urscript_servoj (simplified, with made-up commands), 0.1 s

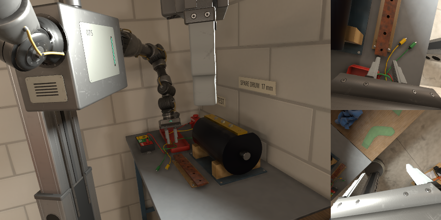R joints -34 136 37 105 -73 34 138, 476 -418 534, 0 0 -100, 0 -100 0, 110. L joints 57 78 -124 117 -13 -16 46, 251 399 98, 13 -32 -94, -87 -48 4, 33. Torso joints 937. Base. Camera 486 -688 577, -22 94 -26, 97 21 -9
right: servoj([-0.5859, 2.3689, 0.6532, 1.8323, -1.2816, 0.5871, 2.4013])
right: rq_move(0)
left: servoj([0.9977, 1.3544, -2.1624, 2.0410, -0.2290, -0.2768, 0.8061])
left: rq_move(180)
set_torso([0.937])
set_base([0.000, 0.000, 0.0000])

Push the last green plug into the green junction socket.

right: servoj([-0.5847, 2.3681, 0.6534, 1.8343, -1.2820, 0.5869, 2.4023])
left: servoj([0.8831, 1.2471, -2.1288, 2.0250, -0.1917, -0.1933, 0.5415])
set_base([0.000, 0.000, -0.0001])
